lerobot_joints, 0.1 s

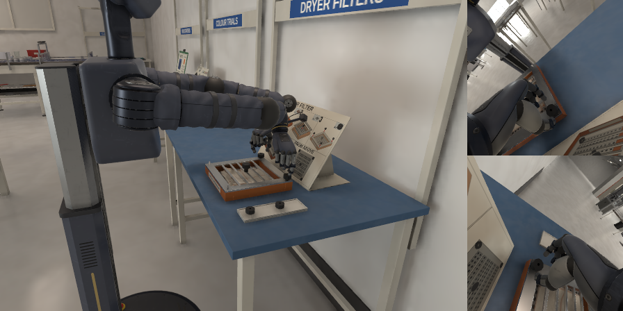R joints 82 0 -98 58 73 -113 155, 571 -59 940, 0 0 -100, -14 -99 0, 26, tips 15 18 124, 15 75 125, 7 43 74, -10 41 65, -22 39 59. L joints 82 11 -98 37 107 -112 -156, 573 170 940, 0 0 -100, 100 -7 0, 26, tips 15 -18 125, 15 -76 125, 7 -44 74, -10 -40 66, -22 -40 59. Torso joints 742. Base. Camera 35 -962 1388, 32 88 -36, 94 -34 0
{"right_j1.pos": 82.1, "right_j2.pos": -0.3, "right_j3.pos": -97.8, "right_j4.pos": 57.6, "right_j5.pos": 72.7, "right_j6.pos": -113.3, "right_j7.pos": 155.3, "right_grip.pos": 27, "right_thumb_x.pos": 15.2, "right_thumb_y.pos": 18.5, "right_thumb_z.pos": 124.2, "right_index_x.pos": 15.1, "right_index_y.pos": 75.0, "right_index_z.pos": 125.1, "right_middle_x.pos": 6.7, "right_middle_y.pos": 43.1, "right_middle_z.pos": 73.7, "right_ring_x.pos": -9.8, "right_ring_y.pos": 40.8, "right_ring_z.pos": 65.5, "right_little_x.pos": -21.7, "right_little_y.pos": 39.3, "right_little_z.pos": 59.2, "left_j1.pos": 82.5, "left_j2.pos": 10.7, "left_j3.pos": -97.8, "left_j4.pos": 37.4, "left_j5.pos": 107.2, "left_j6.pos": -112.4, "left_j7.pos": -155.7, "left_grip.pos": 27, "left_thumb_x.pos": 14.9, "left_thumb_y.pos": -18.3, "left_thumb_z.pos": 124.6, "left_index_x.pos": 14.9, "left_index_y.pos": -75.7, "left_index_z.pos": 125.1, "left_middle_x.pos": 6.6, "left_middle_y.pos": -43.6, "left_middle_z.pos": 73.6, "left_ring_x.pos": -9.5, "left_ring_y.pos": -40.2, "left_ring_z.pos": 65.5, "left_little_x.pos": -21.6, "left_little_y.pos": -39.5, "left_little_z.pos": 59.1, "t1.pos": 742.1, "forward.pos": 0.0, "left.pos": 0.0, "turn_left.pos": 0.0}

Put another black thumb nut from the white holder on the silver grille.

{"right_j1.pos": 86.0, "right_j2.pos": -0.1, "right_j3.pos": -100.6, "right_j4.pos": 58.8, "right_j5.pos": 77.7, "right_j6.pos": -113.1, "right_j7.pos": 155.8, "right_grip.pos": 27, "right_thumb_x.pos": 14.9, "right_thumb_y.pos": 18.5, "right_thumb_z.pos": 124.2, "right_index_x.pos": 15.1, "right_index_y.pos": 75.1, "right_index_z.pos": 125.1, "right_middle_x.pos": 6.7, "right_middle_y.pos": 43.2, "right_middle_z.pos": 73.8, "right_ring_x.pos": -9.8, "right_ring_y.pos": 40.0, "right_ring_z.pos": 65.7, "right_little_x.pos": -20.7, "right_little_y.pos": 39.4, "right_little_z.pos": 59.4, "left_j1.pos": 84.2, "left_j2.pos": 11.4, "left_j3.pos": -97.2, "left_j4.pos": 38.9, "left_j5.pos": 108.0, "left_j6.pos": -114.1, "left_j7.pos": -154.4, "left_grip.pos": 27, "left_thumb_x.pos": 15.0, "left_thumb_y.pos": -18.4, "left_thumb_z.pos": 124.6, "left_index_x.pos": 14.8, "left_index_y.pos": -75.6, "left_index_z.pos": 125.1, "left_middle_x.pos": 6.6, "left_middle_y.pos": -43.7, "left_middle_z.pos": 73.5, "left_ring_x.pos": -9.6, "left_ring_y.pos": -40.3, "left_ring_z.pos": 65.1, "left_little_x.pos": -21.4, "left_little_y.pos": -39.5, "left_little_z.pos": 59.2, "t1.pos": 742.3, "forward.pos": 0.0, "left.pos": 0.0, "turn_left.pos": 0.0}
